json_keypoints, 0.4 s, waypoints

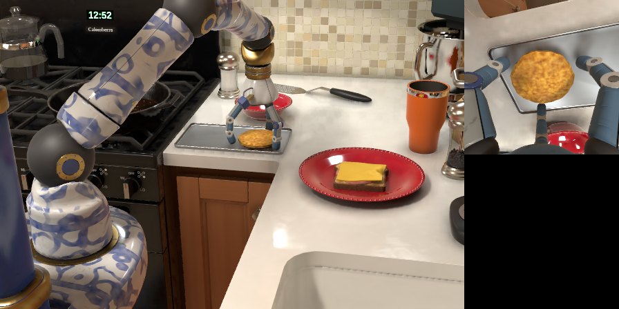R 579 -190 932, 0 0 -100, 57 82 0, 109, tips 0 -61 147, 56 32 146, -55 31 146. Base. Camera -820 -627 1539, 86 31 -41, 33 -94 -3
{"arm": {"points": [578.6, -189.5, 1051.6, 542.3, -243.0, 931.6, 615.4, -136.5, 931.5], "thumb": [0.0, -60.5, 146.6], "index": [55.7, 31.8, 145.8], "middle": [-54.7, 31.4, 146.1]}, "base": [0.0, 0.0, 0.000]}

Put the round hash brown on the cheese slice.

{"arm": {"points": [578.7, -189.5, 1049.0, 547.6, -235.3, 929.4, 609.2, -145.5, 928.5], "thumb": [0.0, -58.5, 146.6], "index": [47.9, 27.4, 146.7], "middle": [-48.7, 28.4, 147.1]}}
